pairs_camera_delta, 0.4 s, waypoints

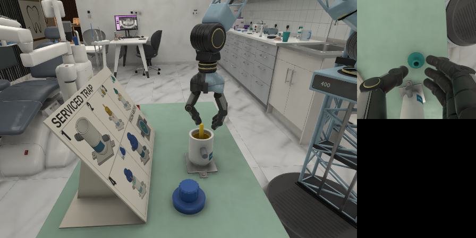R 102 2 770, 4 90 43, 98 5 -20, 36, tips 0 -30 176, 30 29 178, 0 29 178, -30 28 178. Camera 1245, -1 -89 -45

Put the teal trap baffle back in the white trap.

position x=+2 y=+40 z=+20 grip=+1 thumb thumb_x=+0 thumb_y=+0 thumb_z=+0 index index_x=+0 index_y=+0 index_z=+0 middle middle_x=+0 middle_y=+0 middle_z=-1 ring ring_x=+0 ring_y=+0 ring_z=+0
